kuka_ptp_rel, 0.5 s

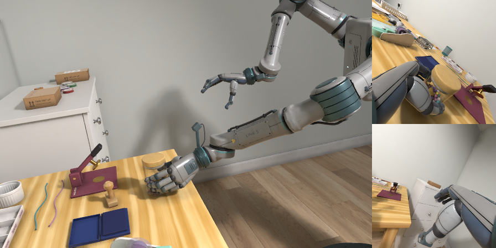R joints 132 7 37 113 5 68 -43, 608 33 189, 59 26 -77, 81 -10 58, 93, tips 15 -7 122, 21 101 119, 4 102 123, -13 103 119, -28 100 99. L joints 73 47 78 68 -17 56 -3, 763 381 55, 93 -17 -33, -16 -98 7, 62, tips 10 -8 123, 20 -84 123, 4 -86 123, -12 -86 120, -27 -82 106. Torso joints 734. Camera 458 1170 493, 22 -92 -33, -97 -20 -11

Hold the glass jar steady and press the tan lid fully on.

L: PTP_REL {A1 0.11, A2 0.13, A3 0.00, A4 0.14, A5 0.11, A6 0.00, A7 -0.13}
L: GRIP(67.3)
L: SET_thumb({thumb_x -4.6, thumb_y 43.8, thumb_z 11.2})
L: SET_index({index_x 0.7, index_y -27.6, index_z 2.8})
L: SET_middle({middle_x -0.5, middle_y -18.4, middle_z 2.2})
L: SET_ring({ring_x -0.5, ring_y -8.9, ring_z -0.1})
L: SET_little({little_x -0.3, little_y -3.1, little_z -1.0})
